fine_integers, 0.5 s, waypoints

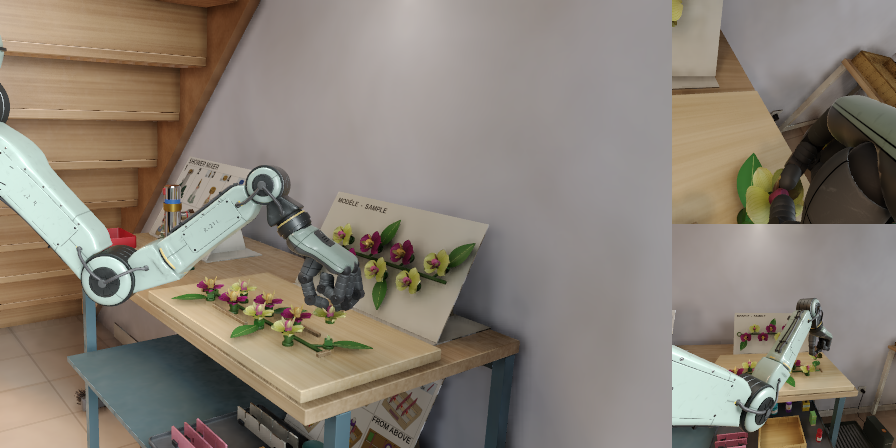R 726 -228 96, 1 0 -100, 85 -53 1, 1, tips 22 40 129, 24 67 132, 8 54 76, -13 52 68. Camera 424 -1309 481, 26 95 -19, 96 -26 5
72630,-22818,9594,27415,15287,105,71,2206,4032,12922,2449,6658,13162,816,5369,7581,-1331,5178,6780

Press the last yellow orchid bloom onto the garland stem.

72483,-22921,7665,27267,15656,38,8,2299,4819,12580,2562,5961,12848,817,5344,7656,-1330,5186,6782
